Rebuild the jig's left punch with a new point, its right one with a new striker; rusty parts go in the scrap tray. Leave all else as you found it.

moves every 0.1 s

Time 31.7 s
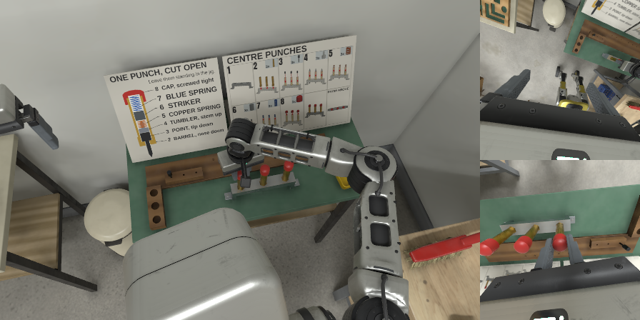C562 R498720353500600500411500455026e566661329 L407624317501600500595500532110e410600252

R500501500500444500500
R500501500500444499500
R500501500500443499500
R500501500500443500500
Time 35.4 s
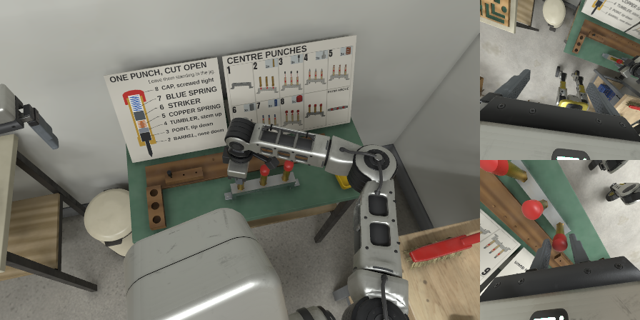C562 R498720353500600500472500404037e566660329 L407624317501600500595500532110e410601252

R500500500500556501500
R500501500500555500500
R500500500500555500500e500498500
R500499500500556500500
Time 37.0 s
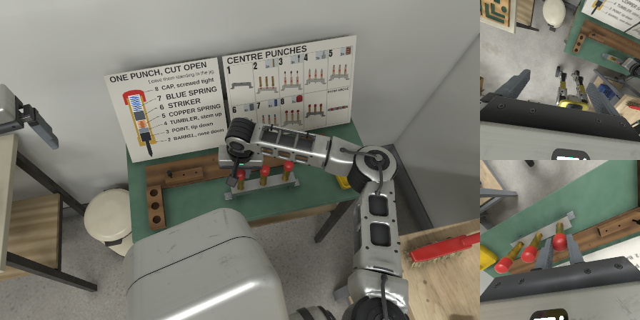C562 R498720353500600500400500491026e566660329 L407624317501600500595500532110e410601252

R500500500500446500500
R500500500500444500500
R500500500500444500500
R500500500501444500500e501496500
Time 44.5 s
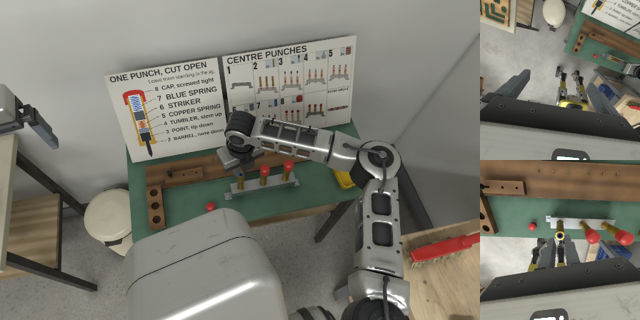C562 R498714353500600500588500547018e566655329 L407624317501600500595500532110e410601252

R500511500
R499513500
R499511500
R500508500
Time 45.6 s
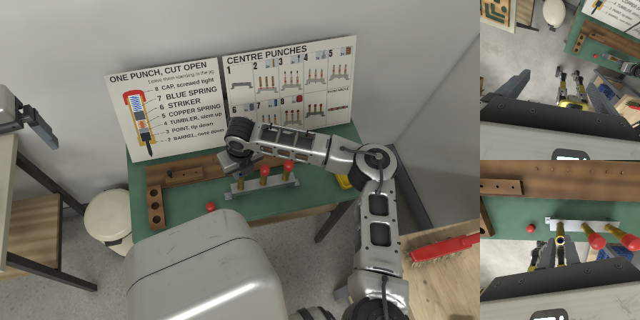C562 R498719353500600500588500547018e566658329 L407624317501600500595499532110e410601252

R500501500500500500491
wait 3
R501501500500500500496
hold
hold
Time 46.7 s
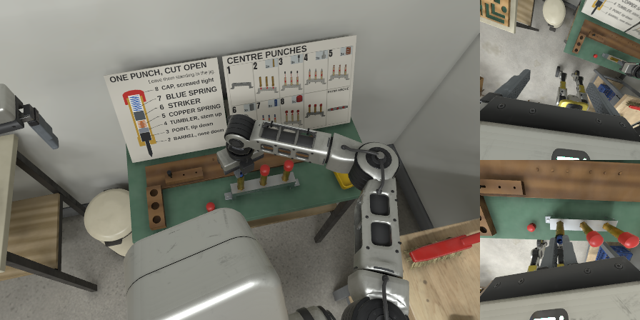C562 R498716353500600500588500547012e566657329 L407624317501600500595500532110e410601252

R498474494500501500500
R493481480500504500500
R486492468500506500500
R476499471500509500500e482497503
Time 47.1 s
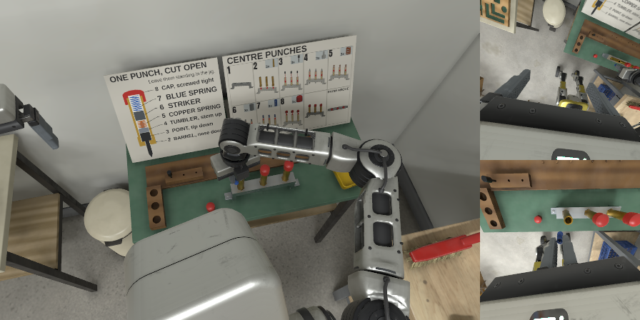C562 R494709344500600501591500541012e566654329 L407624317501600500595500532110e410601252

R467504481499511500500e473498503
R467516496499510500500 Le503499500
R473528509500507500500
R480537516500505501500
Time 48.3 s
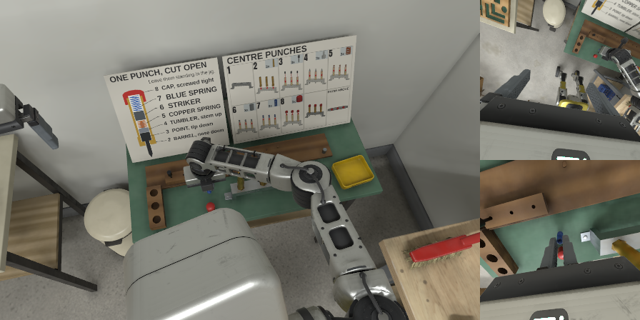C562 R473746353501600500598499522012e537673326 L407624317501600500595500532110e411600252

R500509500
R500504500
R500502500500500500512
hold
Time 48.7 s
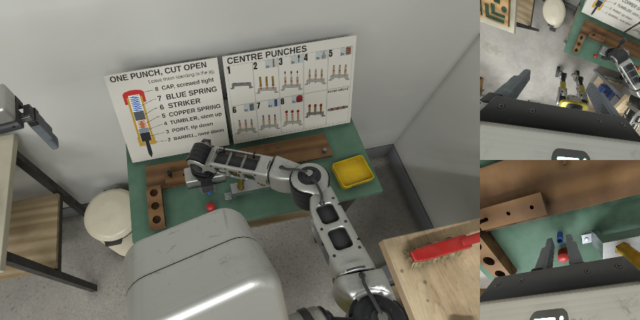C562 R473748353501600500598499522024e537674325 L407624317501600500595500532110e411600252

hold
hold
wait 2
R500490500500499501500e504491503
R501482499502499501512
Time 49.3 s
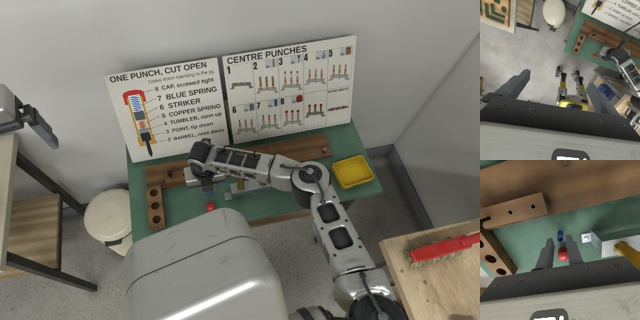C562 R473745353499600501597500523024e537673326 L407624317501600500595499532110e411600252

R502482497506496502500
R502487494510493504500
R502490493513491506500
R503491492514491507500
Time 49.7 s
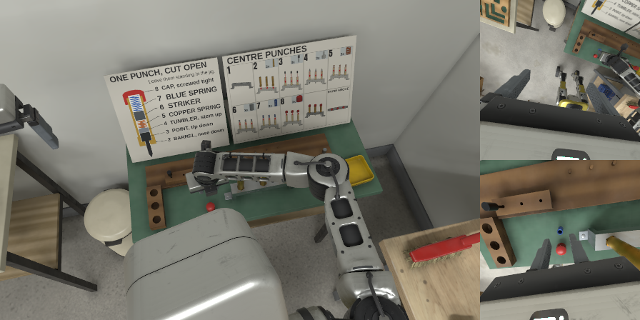C562 R474740351492598516594502533036e546668328 L407624317501600500595499532110e411600252

R503491491514491507500
R502491491515490507500
R502491491515490506500
R501491491514491506500
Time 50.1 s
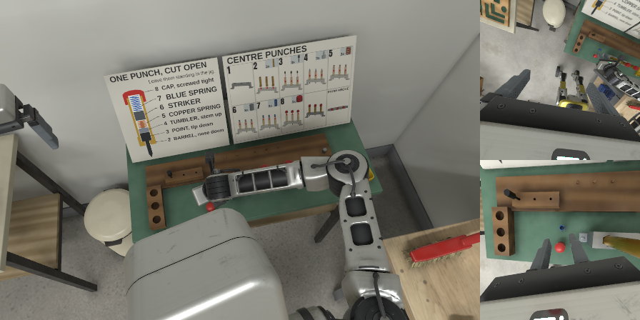C562 R475736347478591535588503547036e556666329 L407624317501600500595499532110e411600252

R502491491514491507500
R503491491515491507500
R505492492515491507500
R507493492515492508500
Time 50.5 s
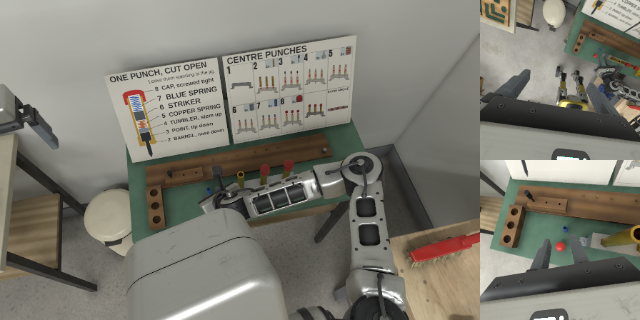C562 R477732343463578550581501559036e563667328 L407624317501600500595499532110e411600252

R512495493514493509500
R516496493514495510500
R518496494515495511500
R518496493515495511500
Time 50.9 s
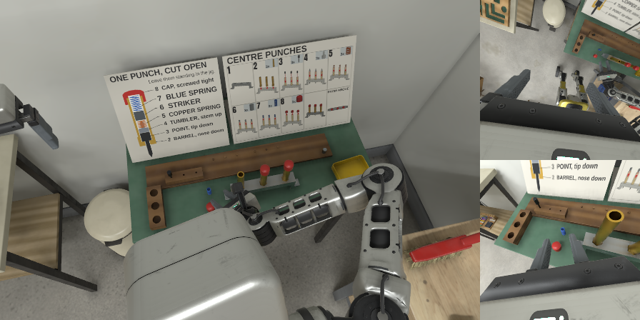C562 R484730340448559561576500565036e576672324 L407624317501600500595499532110e411600252

R518496493515496511500
R518495494515496511500
R519495495515496511500
R519495498514498511500
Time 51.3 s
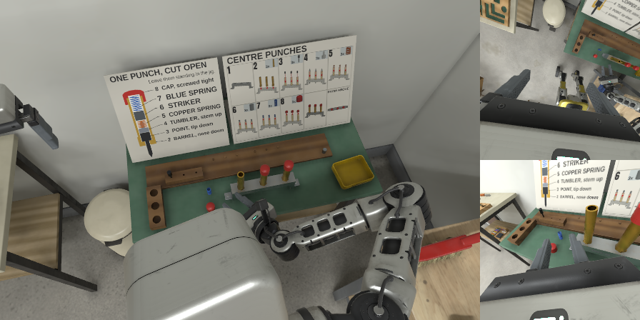C562 R492728338436536568572498569036e590678316 L407624317501600500595499532110e411600252

R517495504513502510500e515509486
R516494510513506510500e507509491
R516493515512509511500
R516493519510510510500
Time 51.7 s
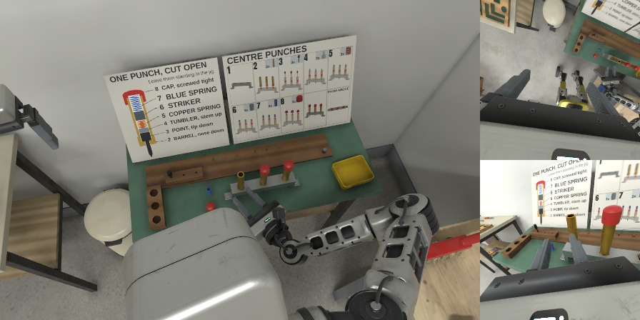C562 R499726343440513579579498561036e594683312 L407624317501600500595499532110e411600252

R512494517508509508500
R508496512506507506500
R505498506503504503500
R502499502
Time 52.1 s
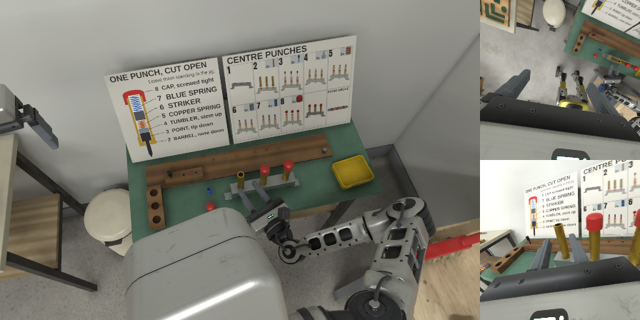C562 R502724347446504584584500554036e594686310 L407624317501600500595499532110e411600252

hold
hold
R496503505
R492507511
R490508516
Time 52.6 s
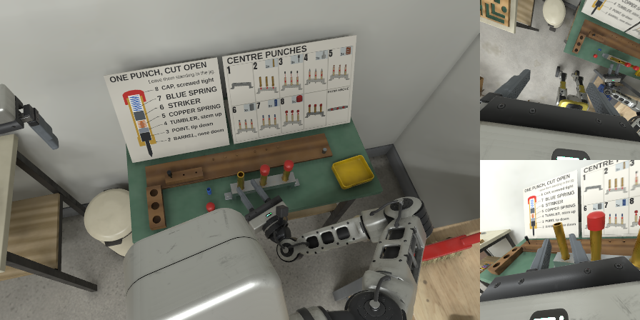C562 R501726349446504584584500554036e592687311 L407624317501600500595500532110e411600252

R489506518
R491503515
R494501510
hold
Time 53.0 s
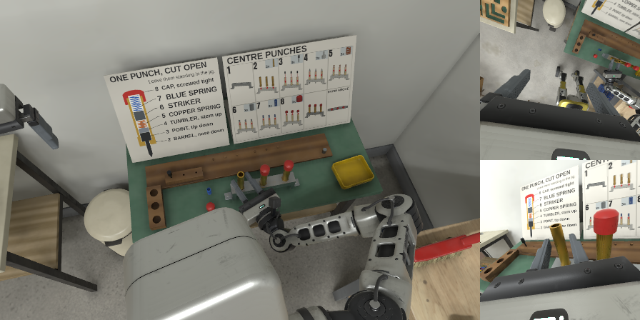C562 R497727355446504584584500554036e588688313 L407624317501600500595500532110e411600252

R499500501
hold
R500500500500500500464
hold
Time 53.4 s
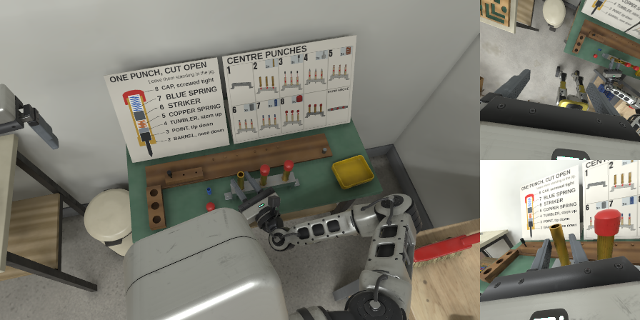C562 R497727356446504584584500554021e588688313 L407624317501600500595500532110e411600252

R500500500
hold
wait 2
R500495500
R500488500
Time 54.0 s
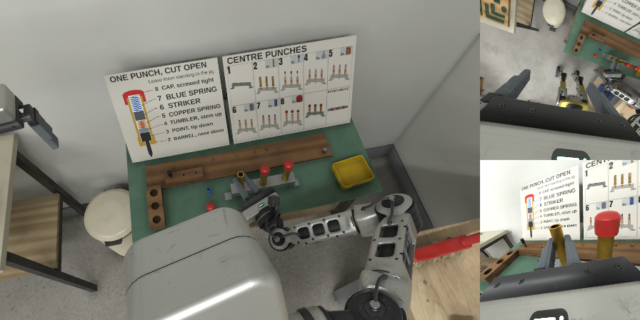C562 R497727356446504584584500554019e588687313 L407624317501600500595500532110e411600252

R500475500e505487504
R500467500
R500468500501500500500
R500476500
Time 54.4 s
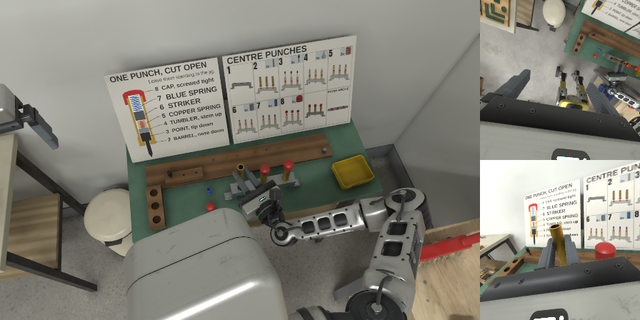C562 R497715356446504584584500554019e591682314 L407624317501600500595499532110e411600252

R500486500
hold
hold
hold
R502499502498502501500
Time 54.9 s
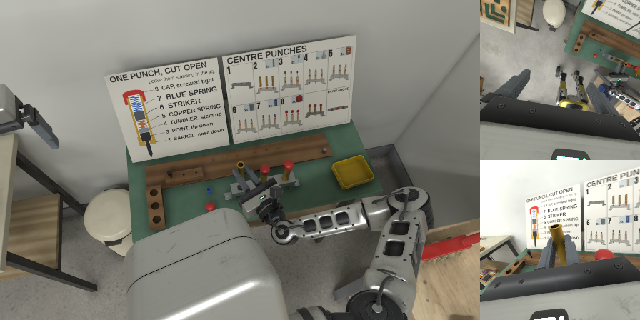C562 R497712356446503584584500554019e592680314 L407624317501600500595500532110e411600252

R504497504495505502500
R506494507492508504500
R508493509489510505500
R510493511488511506500
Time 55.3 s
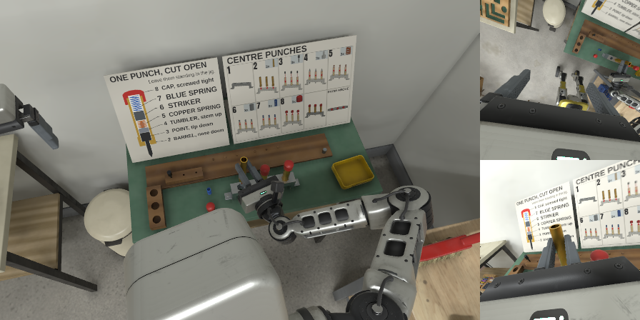C562 R499710358455511588589510544019e592679315 L407624317501600500595500532110e411600252

R511493511487512506500
R511493510487512506500
R510492509487511506500
R510493509487511506500
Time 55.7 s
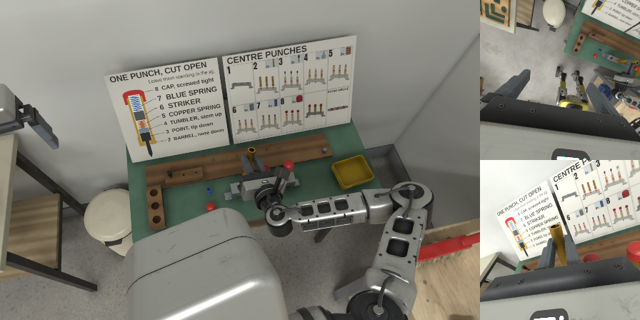C562 R504707363469526591594525525019e591677316 L407624317501600500595500532110e411600252

R511493510487512505500
R511494511487512505500
R512496511487512506500e497491504
R513499512488512506500e497490504
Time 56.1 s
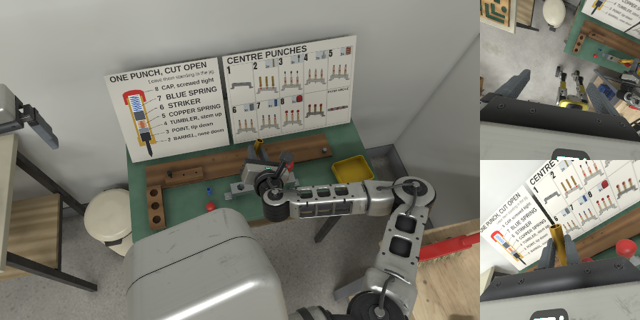C562 R509705368482542589594535502019e590674318 L407624317501600500595500532110e411600252

R513501513488512506500e499492503
R514501514487512506500e499495502
R514501514487511506500
R514502513487511505500
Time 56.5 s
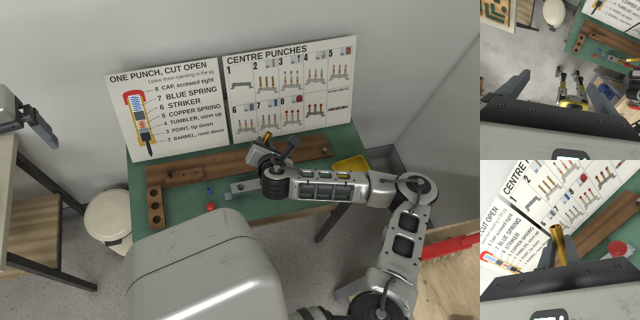C562 R514706374493558581589541479019e590671319 L407624317501600500595499532110e411600252

R514502513487512505500
R514502512487512506500
R514501512487512506500
R513501513487512506500
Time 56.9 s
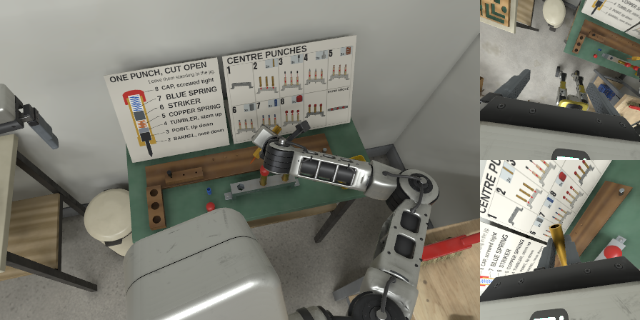C562 R521707379501573569580541455019e589669320 L407624317501600500595500532110e411600252

R512502513487511506500
R513503511487511506500
R512505510487512506500
R509511508487512506500
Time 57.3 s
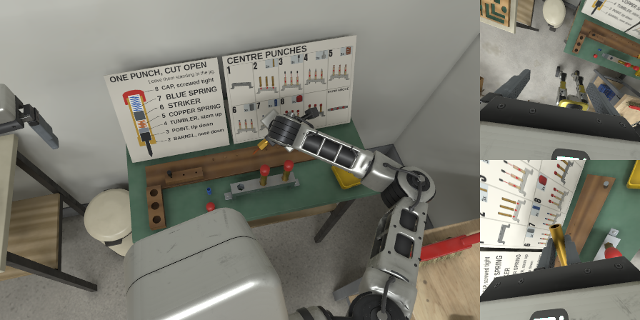C562 R526709384505585552567536435019e586668321 L407624317501600500595500532110e411600252

R506518505488511505500
R504525502488511505500
R503529500487512506500
R502531499487512506500
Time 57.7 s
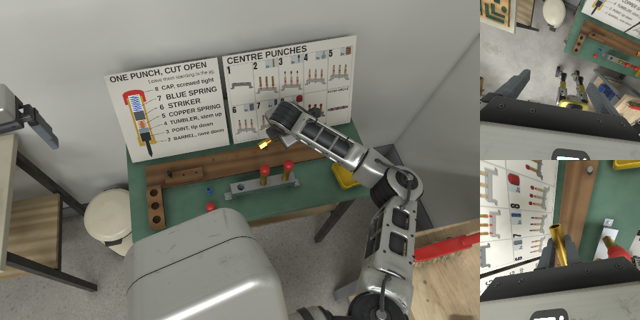C562 R528719386505594533551526418019e581671323 L407624317501600500595500532110e411600252

R502530499487512506500
R501530499487511506500
R501530499487511506500
R501530499488511506500
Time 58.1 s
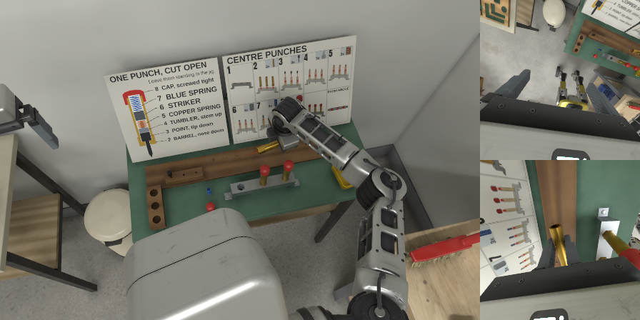C562 R528733386501599513534512407019e575676324 L407624317501600500595500532110e411600252

R501530499488511507500
R501529499490508509500
R500527500493504512500
R500521500496501512500
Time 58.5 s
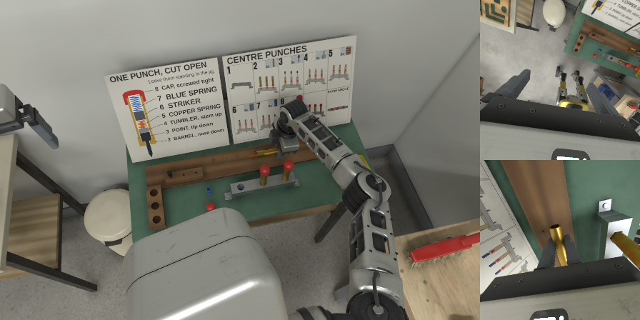C562 R529746385489599498522501403019e569682323 L407624317501600500595500532110e411600252

R501514500498501510500
R500506500499500505500
hold
hold
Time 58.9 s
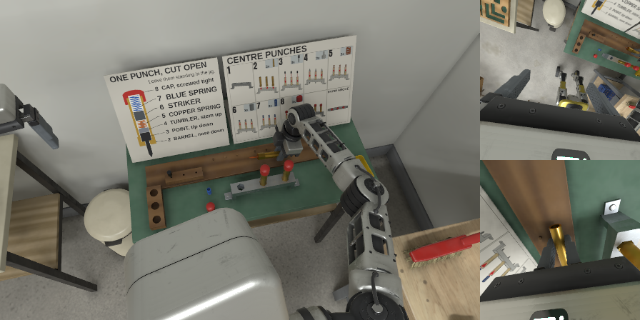C562 R529750385480598496522500402019e569684323 L407624317501600500595500532110e411600252

R500499500500500501500
hold
hold
R500501500499500503500
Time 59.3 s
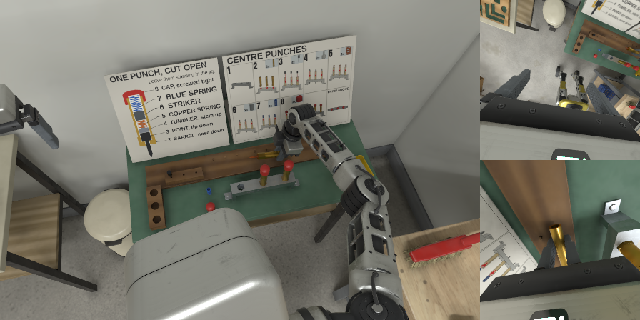C562 R529750385479598496522500402019e569684323 L407624317501600500595500532110e411600252

R501503500499500506500
R501502500498500507500
R501499500498500508500
R500497500498500509500
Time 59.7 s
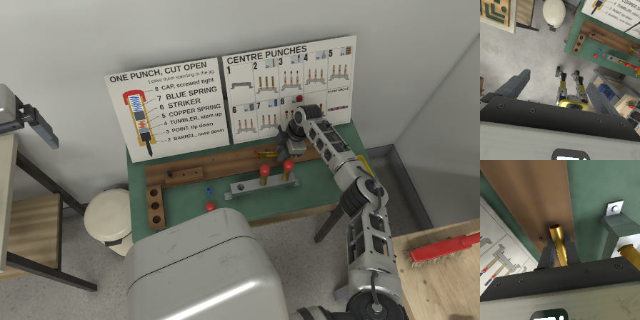C562 R529750385470595493522500402019e569685322 L407624317501600500595500532110e411600252

R501497500499500508500
R501497500499500507500
R501498500498500507500
R500498500498500507500
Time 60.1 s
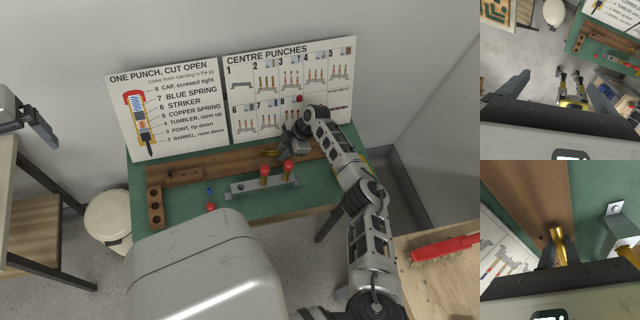C562 R530750385460591491522500402019e569685322 L407624317501600500595500532110e411600252

R500497500499500506500
R501498500499500504500
R501498500499500503500
hold
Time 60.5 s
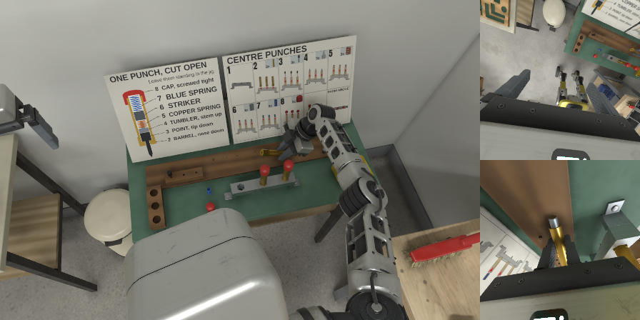C562 R529749385453588489522500402019e569685322 L407624317501600500595500532110e411600252

R500499500500500501500
R499499500
R497500499
R493499498
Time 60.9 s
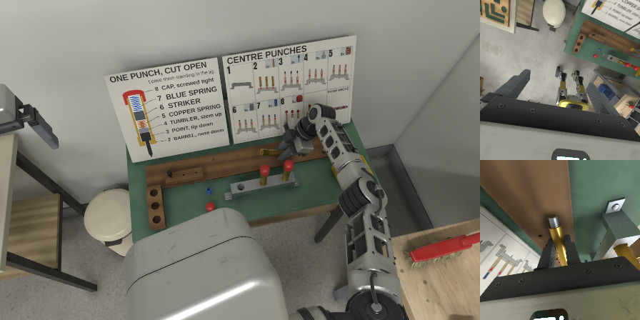C562 R529749385453587489522500402019e569685322 L407624317501600500595500532110e411600252

R491499498
R490499498
R489499498e499499500
R489499498e500498500
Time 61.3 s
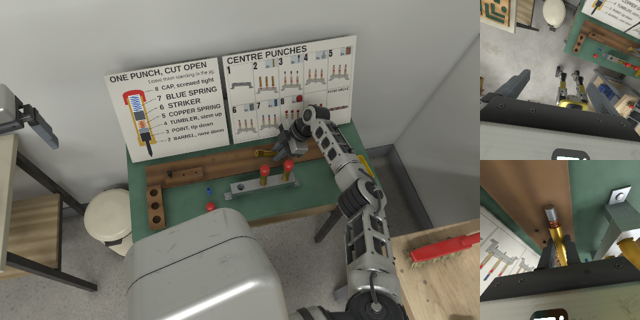C562 R524749384453588489522500402019e568686322 L407624317501600500595500532110e411600252

R490499498
R489499498
R489499498
R489499497
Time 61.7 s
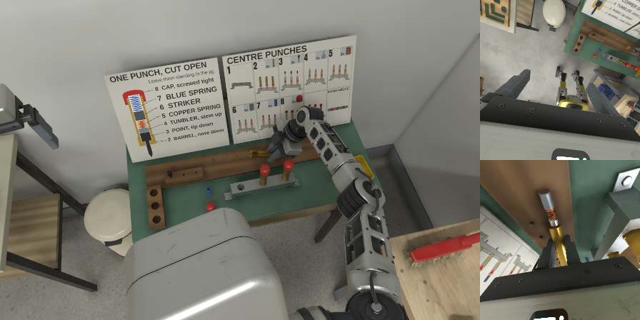C562 R520749383453587489522500402019e567686322 L407624317501600500595500532110e411600252

R489499497
R488498497500500499500
R486498497
R484499497501500499500
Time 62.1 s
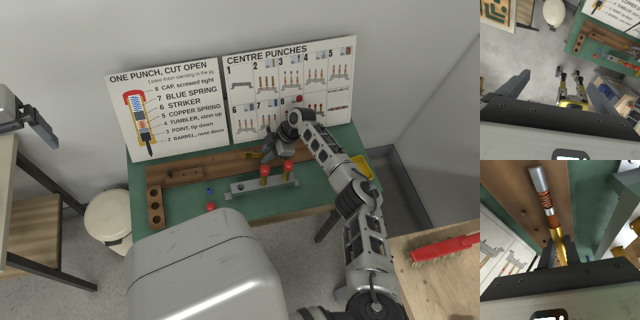C562 R515748382454588489522500402019e566686322 L407624317501600500595500532110e411600252

R482499496
R481499496500500499500
R480499496
R481498496500500499500
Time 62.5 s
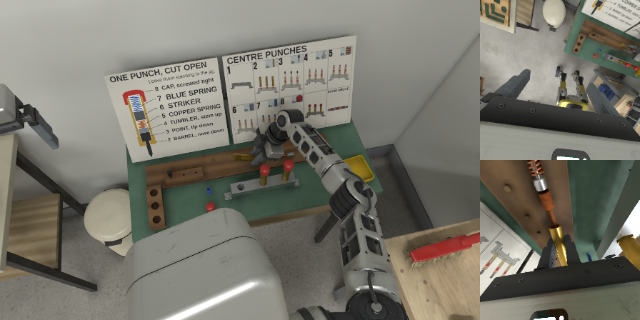C562 R507748380455589490522500402019e563687322 L407624317501600500595500532110e411600252

R483496496501500498500
R488491498501500495500
R495486499502500492500
R502486500503500487500
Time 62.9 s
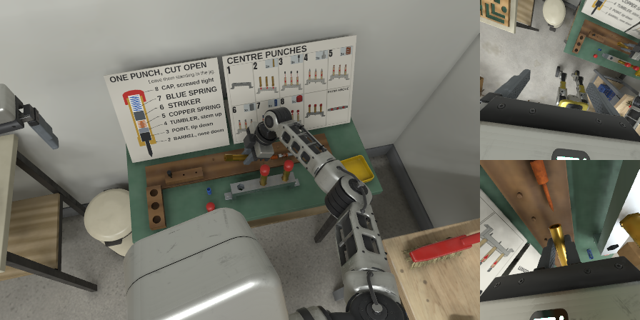C562 R501745379460591491522500402019e561685323 L407624317501600500595500532110e411600252

R508489501503500484500
R510490503503500482500
R511491503504500482500
R511490502504500482500
